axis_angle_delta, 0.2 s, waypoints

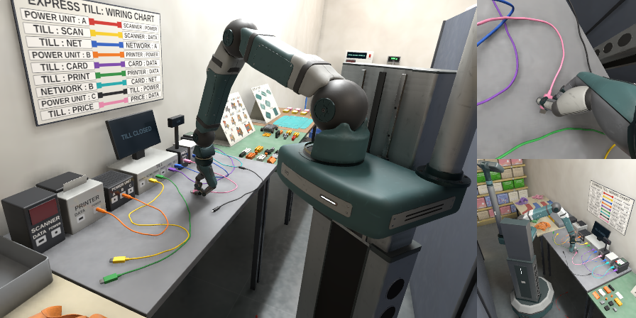R 200 -501 814, 49 -36 -80, -64 47 -60, 0, tips 46 39 121, 20 47 121, 5 37 70. Base. Camera 529 449 1343, -44 -83 -36, -89 45 5

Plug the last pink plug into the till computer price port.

position: -0.5 1.5 0.0; rotation: 0.00 0.00 1.00 6.0; thumb: -0.6 0.2 0.1; index: 0.1 -0.2 0.0
base: 0.0 0.0 0.0
